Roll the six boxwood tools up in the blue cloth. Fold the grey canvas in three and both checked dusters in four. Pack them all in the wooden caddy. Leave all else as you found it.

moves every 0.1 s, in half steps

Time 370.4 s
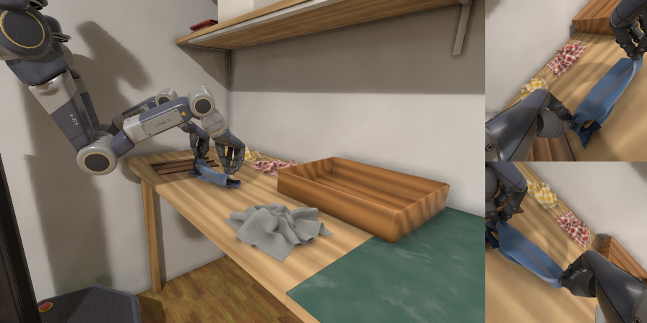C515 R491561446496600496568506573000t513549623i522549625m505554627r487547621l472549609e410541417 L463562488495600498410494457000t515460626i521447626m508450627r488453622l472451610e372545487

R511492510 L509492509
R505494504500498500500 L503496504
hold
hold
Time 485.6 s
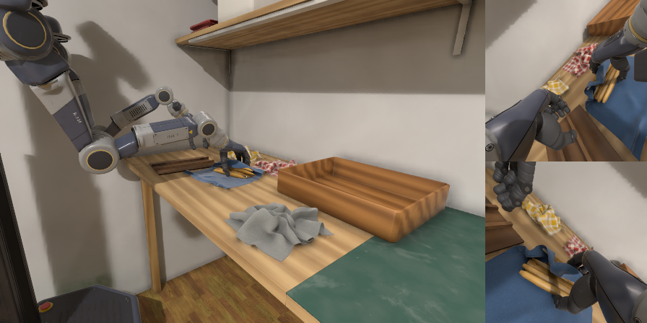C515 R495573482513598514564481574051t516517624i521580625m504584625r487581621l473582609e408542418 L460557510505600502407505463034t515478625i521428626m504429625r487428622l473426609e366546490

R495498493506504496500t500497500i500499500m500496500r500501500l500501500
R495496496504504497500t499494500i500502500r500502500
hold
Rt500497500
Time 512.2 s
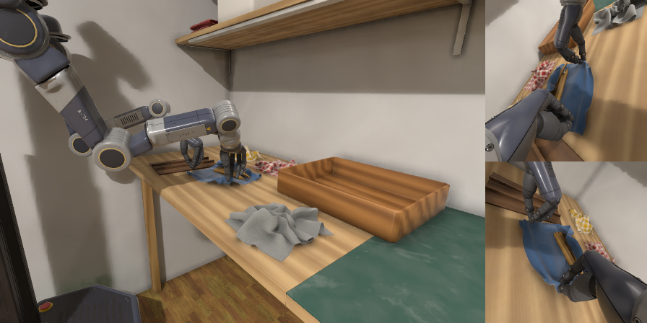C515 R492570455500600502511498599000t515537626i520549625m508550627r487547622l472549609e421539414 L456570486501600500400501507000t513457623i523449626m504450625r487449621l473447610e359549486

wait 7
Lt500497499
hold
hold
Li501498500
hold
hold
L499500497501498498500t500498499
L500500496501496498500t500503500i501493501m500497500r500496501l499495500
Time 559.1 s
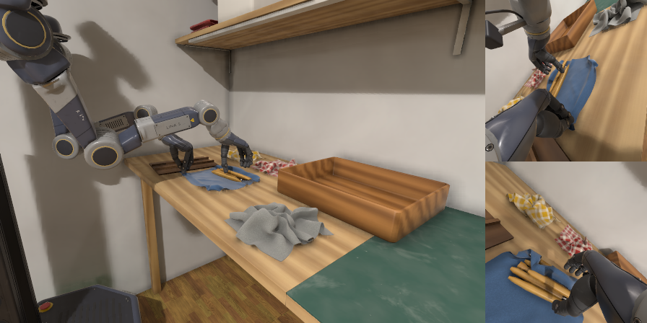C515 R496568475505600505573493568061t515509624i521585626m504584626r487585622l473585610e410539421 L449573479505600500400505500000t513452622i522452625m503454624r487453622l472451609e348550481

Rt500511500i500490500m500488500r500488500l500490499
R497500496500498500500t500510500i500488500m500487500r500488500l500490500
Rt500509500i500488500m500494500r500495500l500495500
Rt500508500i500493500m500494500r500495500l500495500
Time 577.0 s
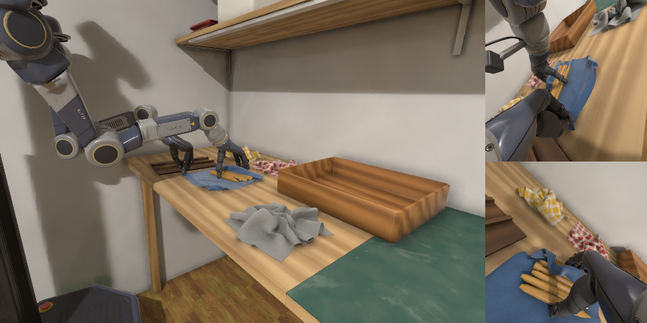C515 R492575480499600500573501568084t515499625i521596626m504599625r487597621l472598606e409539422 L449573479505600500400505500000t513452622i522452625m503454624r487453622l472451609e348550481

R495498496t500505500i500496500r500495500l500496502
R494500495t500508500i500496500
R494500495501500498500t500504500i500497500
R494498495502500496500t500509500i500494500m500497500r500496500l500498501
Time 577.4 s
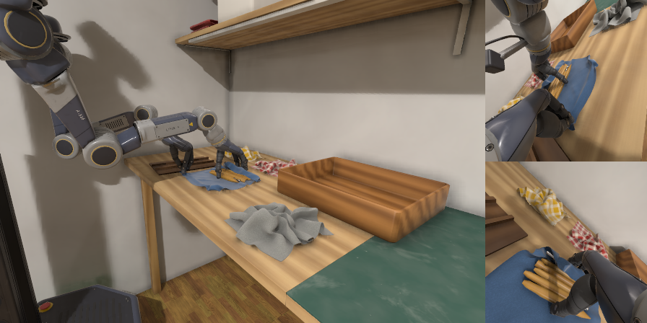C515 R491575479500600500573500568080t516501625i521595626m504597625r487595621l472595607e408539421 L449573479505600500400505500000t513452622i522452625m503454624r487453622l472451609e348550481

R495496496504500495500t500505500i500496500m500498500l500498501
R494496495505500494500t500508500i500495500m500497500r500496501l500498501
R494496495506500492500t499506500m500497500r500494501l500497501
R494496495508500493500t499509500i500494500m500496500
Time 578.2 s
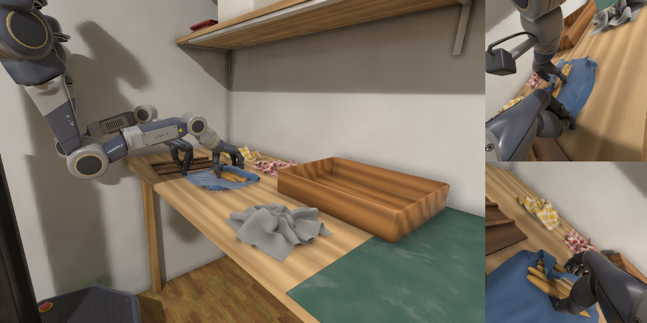C515 R489573478511599510572485567061t515511625i521586625m504588625r487585622l473586609e402544414 L449573479505600500400505500000t513452622i522452625m503454625r487453622l472451609e348550481

Rt500509499i500493500m500496500r500496500l500496500
R498500499t500506500m500496500r500495500l500496500
Rt500497500i500499500r500501500l500501500
Rm500497500r500502500l500503500
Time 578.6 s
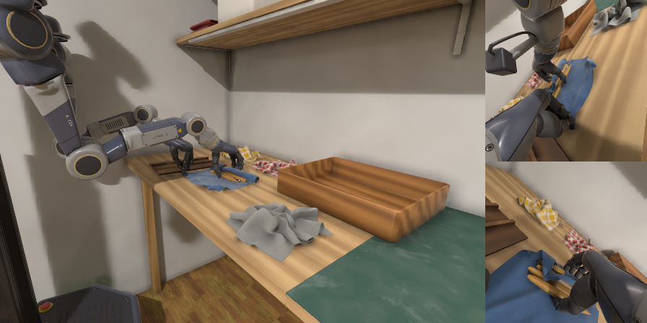C515 R489573478511599511572485567058t515511625i521583625m504585625r487583622l473584609e402544413 L449573479505600500400505500000t513452622i522452625m503454625r487453622l472451609e348550481

Rt500496500
Rt500498500m500498500
Rt501500500
Rt500501500
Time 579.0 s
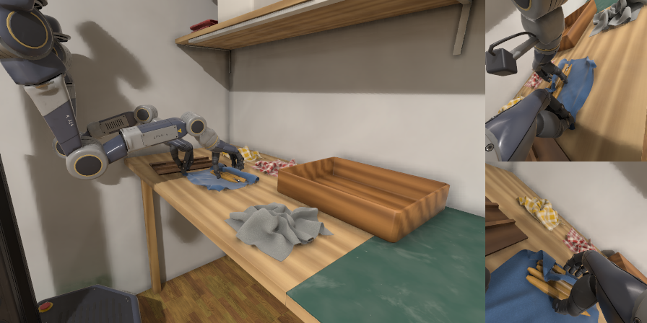C515 R489573478511599511572485567060t515509624i521584625m504584625r487584622l473587609e402544413 L449573479505600500400505500000t513452622i522452625m503454625r487453622l472451609e348550481

hold
hold
R502498501t500498500i500503500m500503500r500503500l500502500
R504498502t500496500i500505500m500505500r500505500l500504499
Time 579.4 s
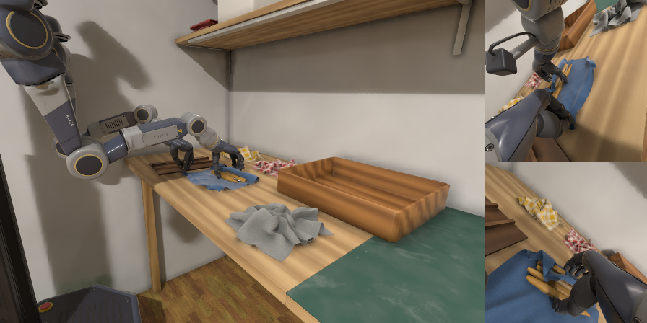C515 R489573478511599511572485567062t515508624i521585625m504585625r487586622l472588609e402544413 L449573479505600500400505500000t513452622i522452625m503454625r487453622l472451609e348550481

R505498503497500501500t500494500i500505500m500507500r500506500l500505499
R507500503496500505500t500496500m500504500
R506502505491500509500t500495500i500505500m500505500r500505500l500504499
R505504507488500512500
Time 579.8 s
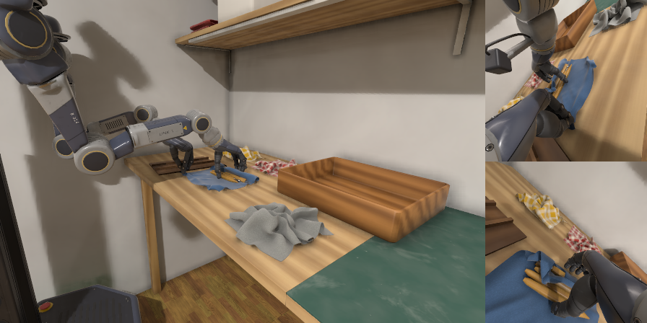C515 R491574479506600505573492568075t515502625i521591626m504591625r487592622l472593608e405542417 L449573479505600500400505500000t513452622i522452625m503454625r487453622l472451609e348550481

R504504506488500512500
R502504501490500511500m501500500r500498500l500499500
R499502497495500506500t500505500i500497500m500498500r500494500l500496501
R495500496t500509501i500495501m500497500r500495500l500498501
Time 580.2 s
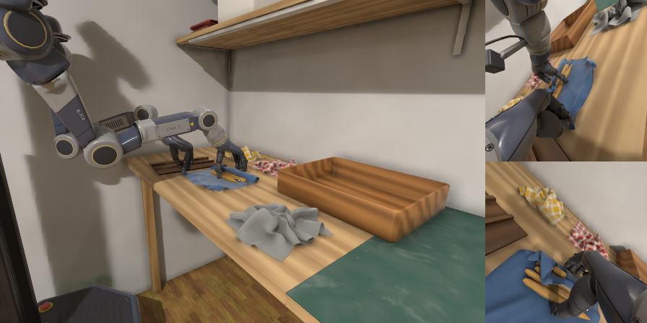C515 R491575479499600499573501568075t515502624i521591625m504592625r487590622l473588609e409539421 L449573479505600500400505500000t513452622i522452625m503454625r487453622l472451609e348550481

R494498495t500512501i500494501m500497500
R494498495500500500500t500507500i500496500m500497500r500497500l499500500
Rt500508500i500496500m500497500
R495500496
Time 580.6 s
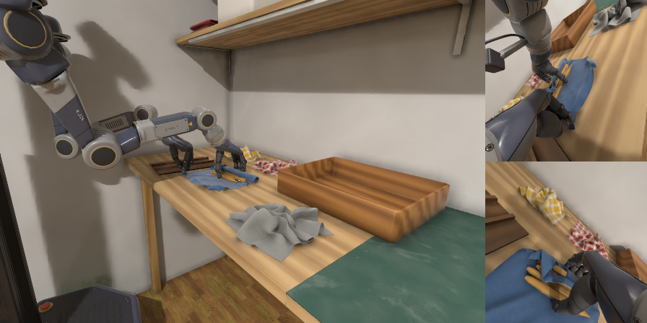C515 R490575478499600499573501568067t515507625i521588626m504590625r487588622l473587610e408540421 L449573479505600500400505500000t513452622i522452625m503454625r487453622l472451609e348550481

Rt500509500i500495500m500496500r500497500l500499500
hold
hold
R496498498503500499500t500509500m500496500r501496500l500499500
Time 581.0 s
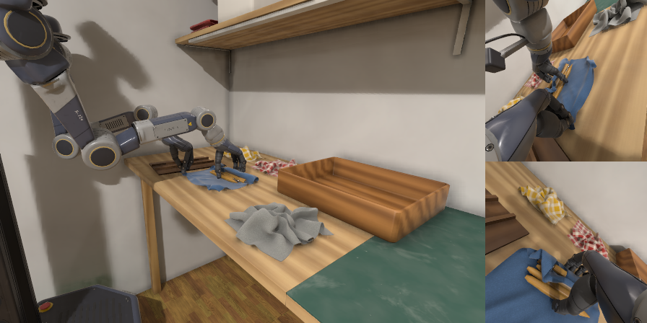C515 R490575478499600499573501568066t515507625i521587626m504589626r487587622l473587610e408540420 L449573479505600500400505500000t513452622i522452625m503454625r487453622l472451609e348550481

R495498497504500497500t500506500i500497500m500497500
R495496496505500494500t500509500i500496500
R495496496506500492500t500506500i500497500
R495496496508500493500t500509500i500496500m500497500
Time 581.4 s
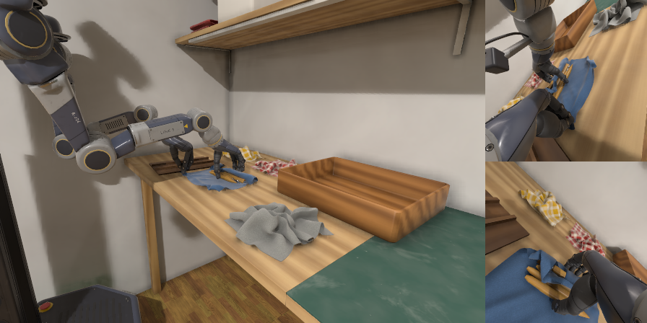C515 R489574478504600503573495568066t515507625i521587626m504588626r488586622l473586610e406542418 L449573479505600500400505500000t513452622i522452625m503454625r487453622l472451609e348550481

R494496495507500495500t500506500i500497500m500498500
R494496495508500493500t500509500i500496500m500497500
R494498495506500492500t500506500i500497500m500498500
R495498493506500492500t500509499i500496500m500497499l500499499
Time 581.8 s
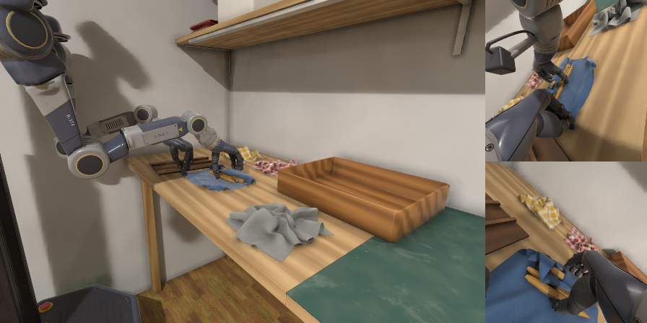C515 R488573477510599509572487568064t516508625i521586626m504588626r488585622l473586610e403544414 L449573479505600500400505500000t513452622i522452625m503454625r487453622l472451609e348550481

R496498494508500493500t500506500i500497500r500497500
R495498496507500495500t500509499i500495499m500496499r500497500l500499500
R495500497504500495500t500510499i499494500m500495500r500496500l500498500
Rt500511499i499494500
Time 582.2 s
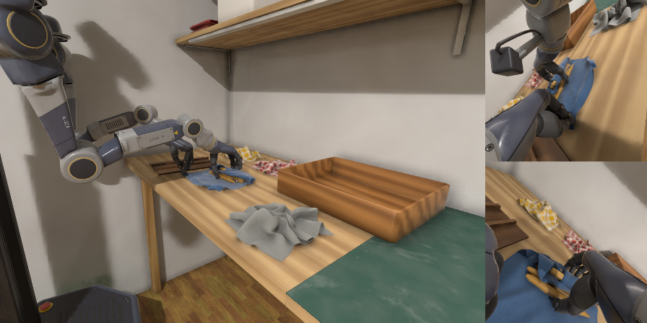C515 R488573476514598513571481567060t516511624i521585625m504586625r488583622l473583609e400546410 L449573479505600500400505500000t513452622i522452625m503454625r487453622l472451609e348550481

Rt500511499i500493500m500494500r500496500l500497500
Rt500511499r500496500l499498500
Rt500508500i500495500l500498500
Rt500507500r500496500l500498500
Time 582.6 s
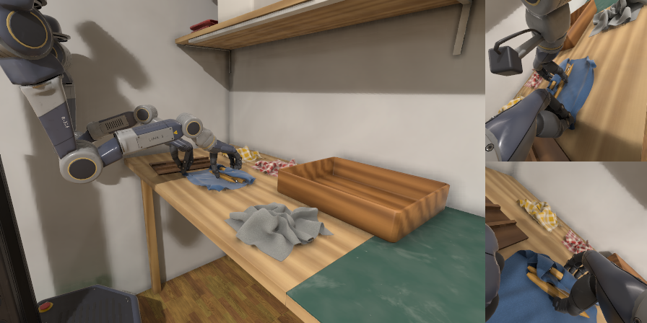C515 R488572476514598513571480567058t516512624i521583625m504585625r488581622l472581609e400546410 L449573479505600500400505500000t513452622i522452625m503454625r487453622l472451609e348550481

R499504497
hold
hold
hold
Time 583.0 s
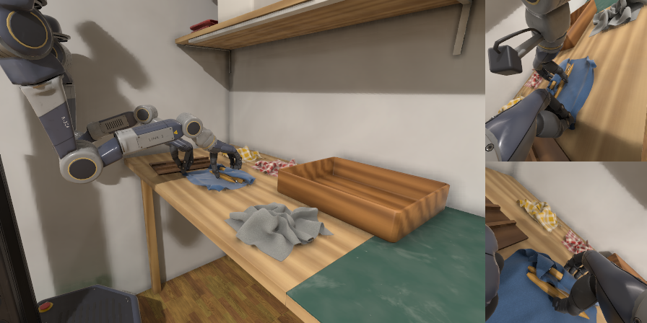C515 R488572476514598513571480567057t516511625i521583625m504584625r488580622l473580609e400546410 L449573479505600500400505500000t513452622i522452625m503454625r487453622l472451609e348550481

hold
hold
hold
hold
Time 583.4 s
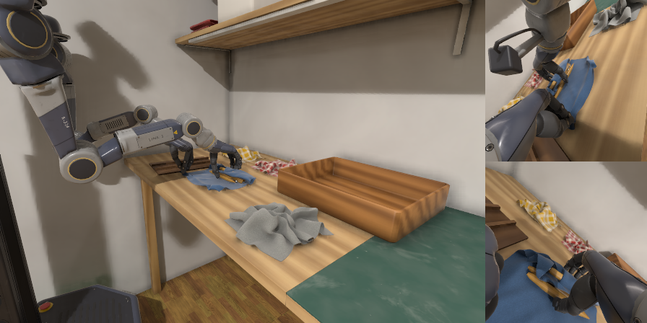C515 R488572476514598513571480567058t516511625i521583626m504584625r488579622l473580609e400546410 L449573479505600500400505500000t513452622i522452625m503454625r487453622l472451609e348550481

hold
hold
R498504499498500504500
R499502502496500505500t499503500i500499500m500499500r500503500l500503501
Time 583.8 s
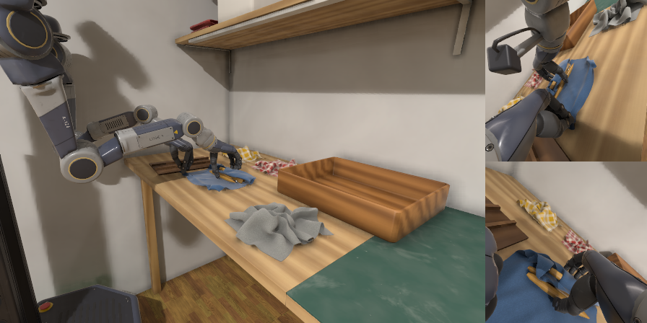C515 R488572476513598513572482567058t516511625i521583626m504584625r488578622l473580609e400546410 L449573479505600500400505500000t513452622i522452625m503454625r487453622l472451609e348550481

Rt499498500i500502500m500501500r500507500l500505501
R496504498t499497500i500503500m500502500l500506500
R496502498499500502500t500497500i500503500m500502500r500506500
Rt500498500l500504499
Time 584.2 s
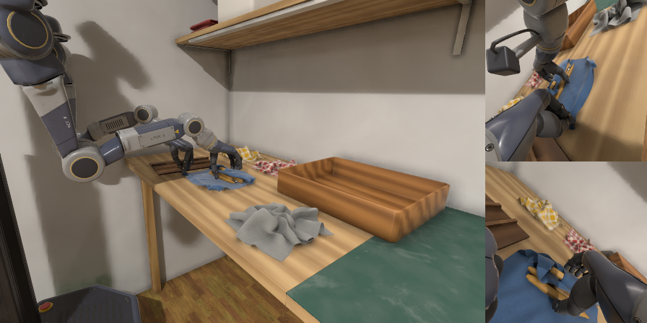C515 R488573477512599511572484568064t515508625i521586626m504586625r488586622l473586610e401545411 L449573479505600500400505500000t513452622i522452625m503454625r487453622l472451609e348550481

hold
hold
Rt500501500
Ri500499500
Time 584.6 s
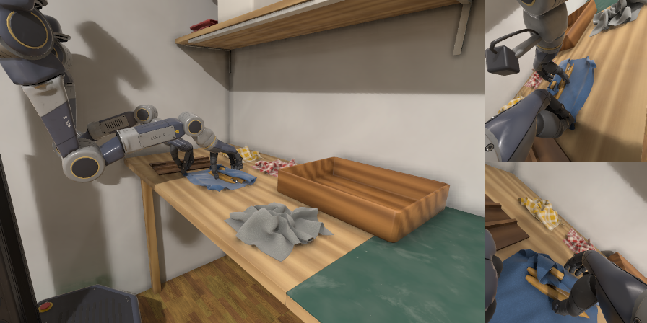C515 R488573477512599511572484568065t515507625i521587626m504587625r488587622l473588609e401545411 L449573479505600500400505500000t513452622i522452625m503454625r487453622l472451609e348550481

hold
hold
hold
hold
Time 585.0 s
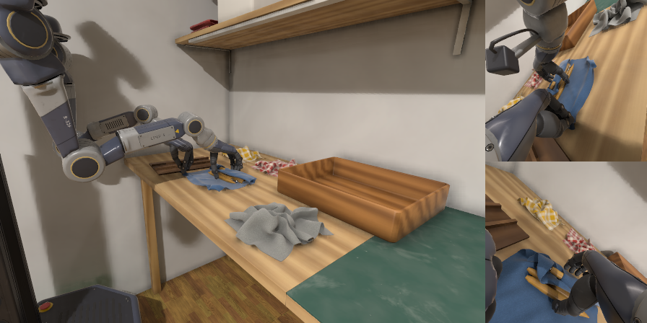C515 R488573477512599511572484568064t515507625i521586626m504587625r488587622l473588609e401545411 L449573479505600500400505500000t513452622i522452625m503454625r487453622l472451609e348550481

hold
hold
hold
hold
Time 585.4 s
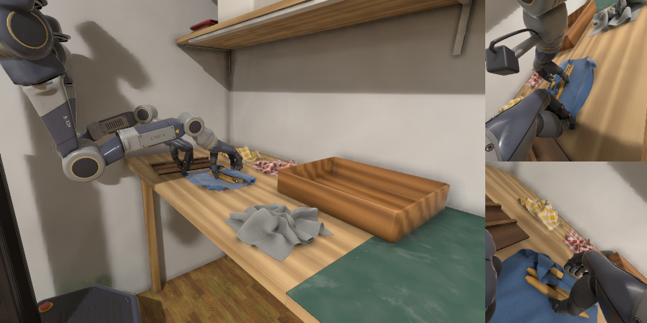C515 R488573477512599511572484568064t515507625i521586626m504587625r488587622l473588609e401545411 L449573479505600500400505500000t513452622i522452625m503454625r487453622l472451609e348550481

hold
hold
hold
hold
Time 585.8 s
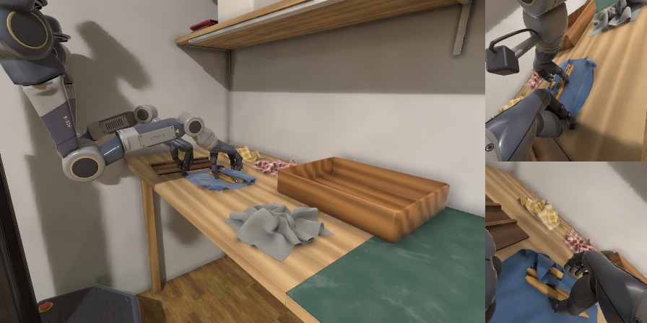C515 R488573477512599511572484568064t515507625i521586626m504587625r488587622l473588609e401545411 L449573479505600500400505500000t513452622i522452625m503454625r487453622l472451609e348550481

hold
R498494499t500496500i500504500m500504500r500504500l500502500e498496513
R500488500499500502500e501494516
R499484502496500503500l500502499
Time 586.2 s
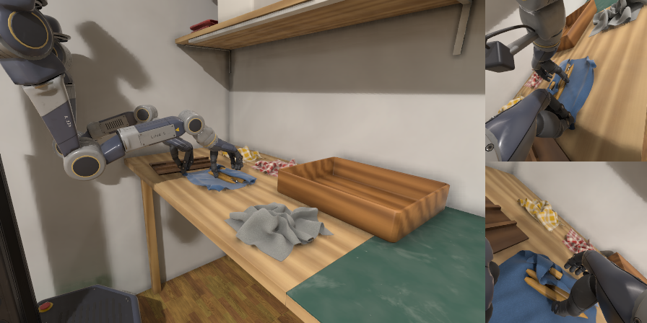C515 R488571477511599511572485568071t515504625i521590626m504590625r488590622l473591609e401545413 L449573479505600500400505500000t513452622i522452625m503454625r487453622l472451609e348550481

R500482500l500502499
R501480498496500503500
R500478496
R501478494496498503500
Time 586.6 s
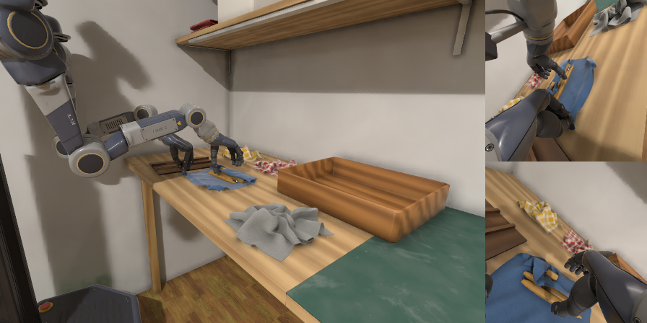C515 R488567476509599508572488568072t515503625i521590626m504590625r488591622l472592608e402544415 L449573479505600500400505500000t513452622i522452625m503454625r487453622l472451609e348550481

R501478494496496503500
R502480492498496504500
R503484490498496504500t500503500i500497500m500496500r500497500l500492501
R503486484496494503500t500511500i500489500m500488500r500489500l500484501
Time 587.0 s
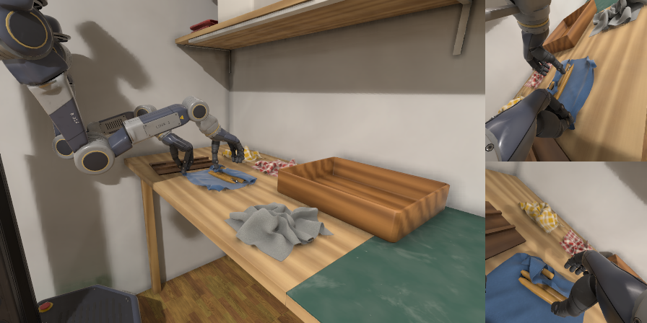C515 R489563474506600506570491571069t515505625i521588626m504588625r488589622l473587609e405542417 L449573479505600500400505500000t513452622i522452625m503454625r487453622l472451609e348550481

R502488479497492501500i500489500m500488500l500485501
R502492468499492502500t500510500i500489500m500488500r500489499l500494500
R503494457499490502500t500510500i500495500m500495500r500495499l500497500
R505494449499488502500i500495500m500495500r500495500
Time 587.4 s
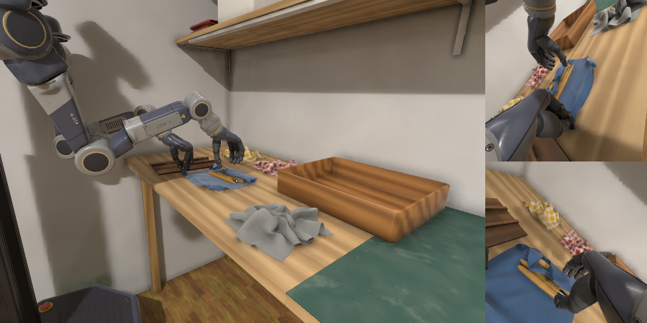C515 R489562467505600506565493576043t515518625i521576626m504575625r488577621l473576609e406543416 L449573479505600500400505500000t513452622i522452625m503454625r487453622l472451609e348550481

R505492444497486501500t500503500i500496500m500497500r500496500
R503494439497486501500i500497500m500498500r500496500
R503494435499484502500t500505499i500496500m500497500
R504494433499484502500t500501500i500499500m500499500
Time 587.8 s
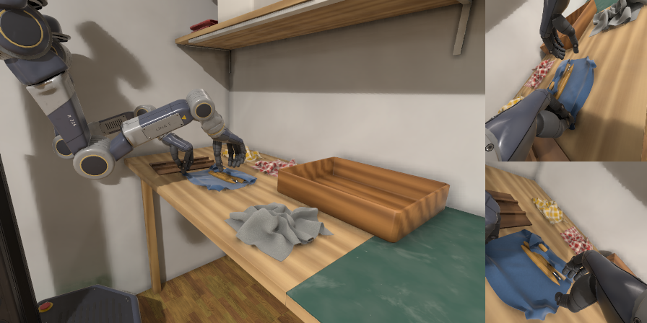C515 R490560453503600505556494583035t515522624i521572626m504572625r488573621l473575609e409543412 L449573479505600500400505500000t513452622i522452625m503454625r487453622l472451609e348550481

R505494436497484501500
R504496437497486501500m500501500
R505496440499486502500e521496499
R502496445499488502500e520494501
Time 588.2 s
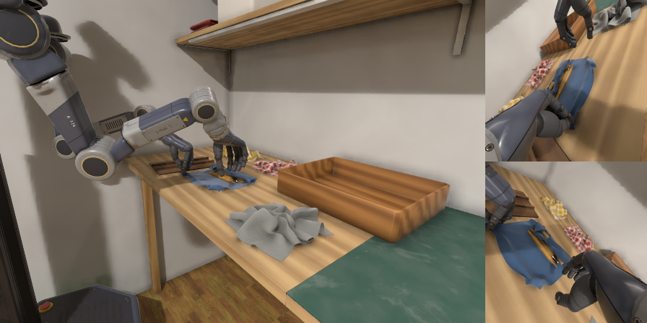C515 R491560441502600504547495588036t515521625i521572626m504572625r488573621l473575609e413543410 L449573479505600500400505500000t513452622i522452625m503454625r487453622l472451609e348550481

R502496454499490502500
R500496462498492499500
R501498471498492499500
R499498484
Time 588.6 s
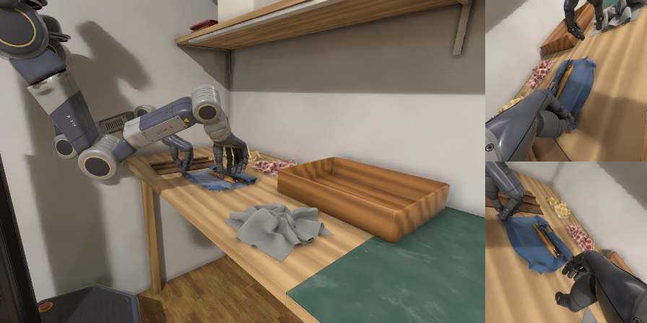C515 R492559432502600503541496591036t515521625i521572626m504573625r488573621l473575609e416543409 L449573479505600500400505500000t513452622i522452625m503454625r487453622l472451609e348550481

hold
hold
hold
hold
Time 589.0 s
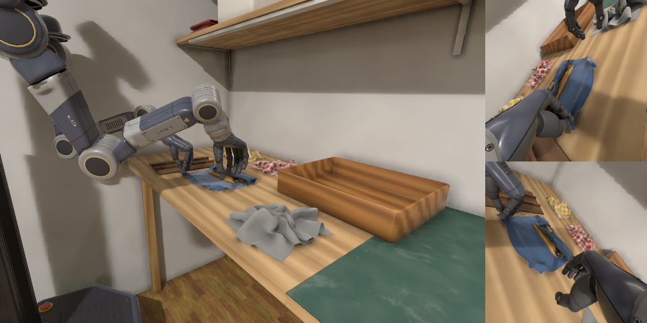C515 R492559432502600503540496591036t515521625i521572626m504573625r488573621l473575609e416543409 L449573479505600500400505500000t513452622i522452625m503454625r487453622l472451609e348550481

hold
hold
hold
hold
hold
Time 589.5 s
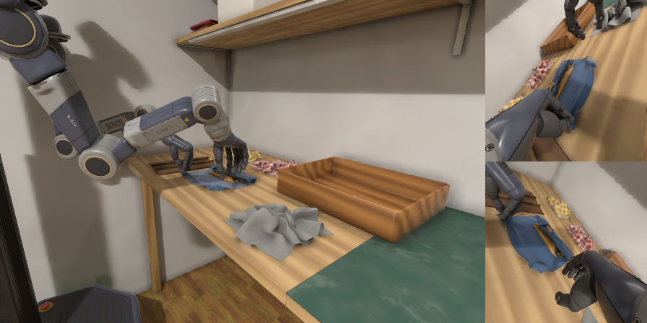C515 R492559432502600503541496591036t515521625i521572626m504573625r488573621l473575609e416543409 L449573479505600500400505500000t513452622i522452625m503454625r487453622l472451609e348550481

hold
hold
hold
hold
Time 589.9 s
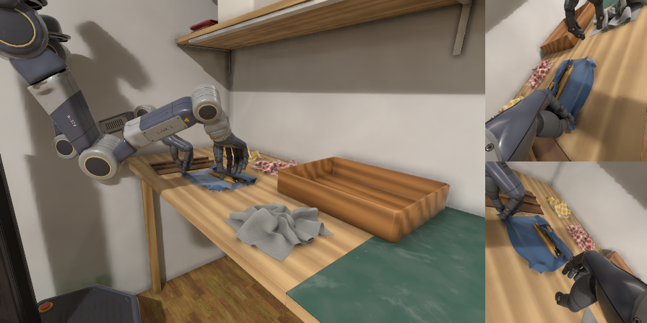C515 R492559432502600503541496591036t515521625i521572626m504573625r488573621l473575609e416543409 L449573479505600500400505500000t513452622i522452625m503454625r487453622l472451609e348550481

hold
hold
hold
hold
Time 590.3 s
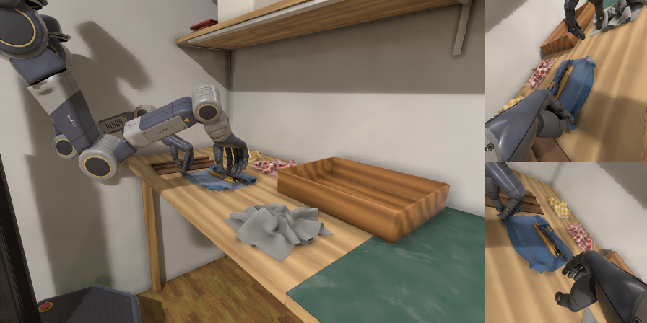C515 R492559432502600503541496591036t515521625i521572626m504573625r488573621l473575609e416543409 L449573479505600500400505500000t513452622i522452625m503454625r487453622l472451609e348550481

hold
hold
hold
hold
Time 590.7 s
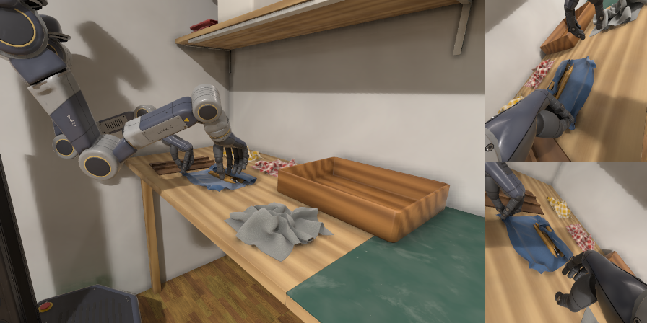C515 R492559432502600503541496591036t515521625i521572626m504573625r488573621l473575609e416543409 L449573479505600500400505500000t513452622i522452625m503454625r487453622l472451609e348550481

hold
hold
hold
hold
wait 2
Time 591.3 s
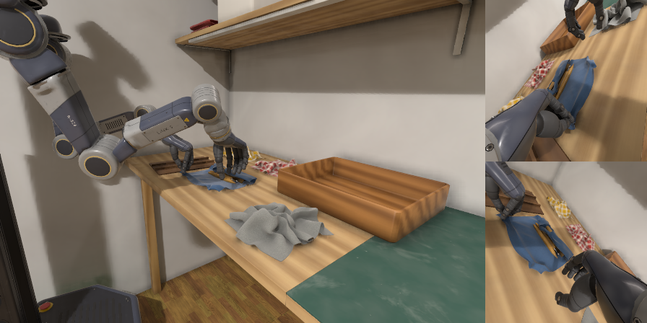C515 R492559432502600503541496591036t515521625i521572626m504573625r488573621l473575609e416543409 L449573479505600500400505500000t513452622i522452625m503454625r487453622l472451609e348550481

hold
hold
hold
hold
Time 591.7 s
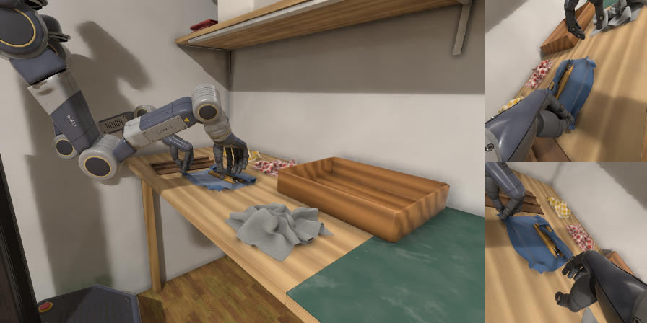C515 R492559432502600503541496591036t515521625i521572626m504573625r488573621l473575609e416543409 L449573479505600500400505500000t513452622i522452625m503454625r487453622l472451609e348550481

hold
hold
hold
hold
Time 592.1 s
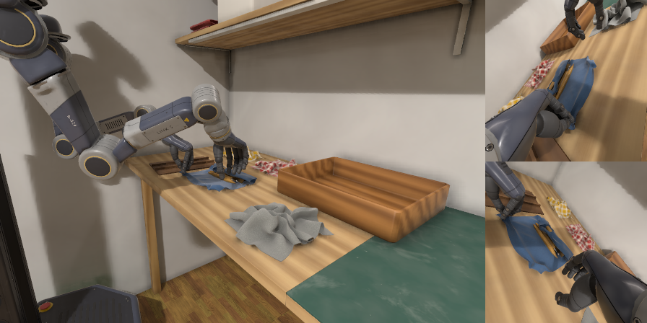C515 R492559432502600503541496591036t515521625i521572626m504573625r488573621l473575609e416543409 L449573479505600500400505500000t513452622i522452625m503454625r487453622l472451609e348550481

hold
hold
hold
hold
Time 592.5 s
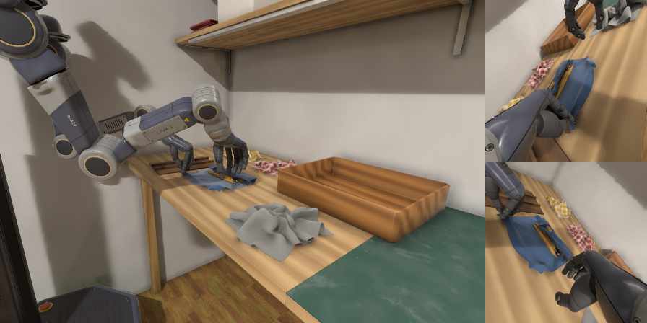C515 R492559432502600503541496591036t515521625i521572626m504573625r488573621l473575609e416543409 L449573479505600500400505500000t513452622i522452625m503454625r487453622l472451609e348550481

hold
hold
hold
hold
